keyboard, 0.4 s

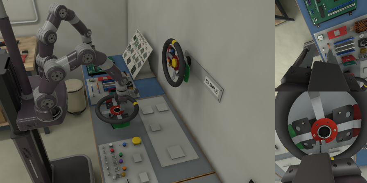R -76 969 1086, 1 100 1, -20 -1 98, 7. L -349 888 1534, 1 100 0, 97 -1 -24, 46. Base. Camera 1951, 1 61 79, 100 -2 0

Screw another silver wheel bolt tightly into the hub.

R> f9 w1 x7
